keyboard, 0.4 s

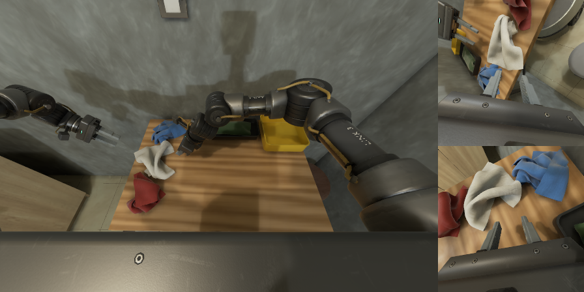R -161 530 360, -55 82 16, 27 -1 96, 44. L -447 511 387, 74 67 -7, -67 73 -14, 40. Base. Head 0 55. Camera 605, 0 82 57, 100 0 0

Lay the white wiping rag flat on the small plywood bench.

R> a11 f5 w4 k1 e2 x8 L> d6 f14
